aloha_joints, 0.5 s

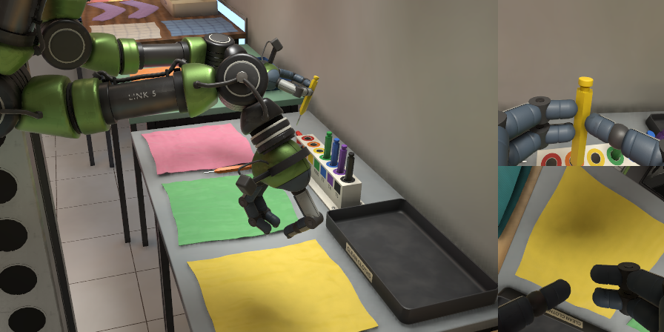R joints 10 -33 130 -29 -68 -132, 292 -308 147, 1 0 -100, -59 81 0, 17, tips 0 -18 129, 12 17 131, -12 17 131. L joints 10 -18 103 79 -63 18, 523 148 192, 91 -21 -36, -19 -98 10, 6, tips 0 12 129, 12 -12 130, -12 -12 130. Torso joints 760. Base. Camera 48 -990 634, 25 85 -46, 96 -28 0
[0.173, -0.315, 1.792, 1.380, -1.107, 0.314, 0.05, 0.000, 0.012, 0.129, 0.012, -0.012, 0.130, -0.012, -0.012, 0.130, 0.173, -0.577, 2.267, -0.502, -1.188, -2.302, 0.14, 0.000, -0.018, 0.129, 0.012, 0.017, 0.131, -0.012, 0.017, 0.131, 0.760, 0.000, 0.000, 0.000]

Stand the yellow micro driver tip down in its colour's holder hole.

[0.136, -0.208, 1.472, 1.645, -1.237, -0.276, 0.00, 0.000, 0.008, 0.127, 0.012, -0.007, 0.127, -0.012, -0.007, 0.127, 0.173, -0.577, 2.267, -0.502, -1.188, -2.302, 0.14, 0.000, -0.018, 0.129, 0.012, 0.017, 0.131, -0.012, 0.017, 0.131, 0.760, 0.000, 0.000, 0.000]
